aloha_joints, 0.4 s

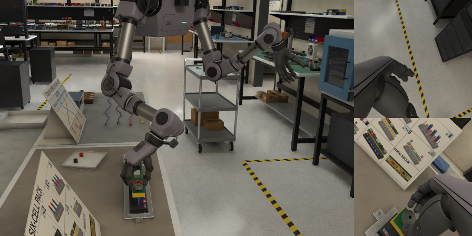R joints -3 23 80 -9 -95 118, 309 -542 113, 0 1 -100, -50 -87 0, 29, tips 14 25 124, 23 70 125, 5 68 125, -12 42 56, -28 39 52. L joints 17 0 114 -20 -106 141, 526 349 388, 81 -4 -58, 45 -61 66, 96, tips 15 12 123, 26 -105 124, 5 -106 125, -16 -106 122, -40 -102 103. Torso joints 766. Base. Camera 1031 -1406 672, -53 80 -29, 83 56 2
[0.300, -0.001, 1.986, -0.355, -1.855, 2.468, 1.00, 0.015, 0.012, 0.123, 0.026, -0.105, 0.124, 0.005, -0.106, 0.125, -0.016, -0.106, 0.122, -0.040, -0.102, 0.103, -0.059, 0.406, 1.393, -0.153, -1.656, 2.062, 0.31, 0.014, 0.025, 0.124, 0.023, 0.070, 0.125, 0.005, 0.068, 0.125, -0.012, 0.042, 0.056, -0.028, 0.039, 0.052, 0.766, 0.000, 0.000, 0.000]

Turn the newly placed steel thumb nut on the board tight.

[0.300, -0.003, 1.986, -0.357, -1.854, 2.468, 1.00, 0.015, 0.012, 0.123, 0.026, -0.105, 0.124, 0.005, -0.106, 0.125, -0.016, -0.106, 0.122, -0.040, -0.102, 0.103, -0.374, 0.514, 1.609, -0.186, -1.087, 1.501, 0.39, 0.015, 0.021, 0.124, 0.022, 0.073, 0.125, 0.005, 0.072, 0.126, -0.011, 0.040, 0.065, -0.027, 0.038, 0.059, 0.766, 0.000, 0.000, 0.000]
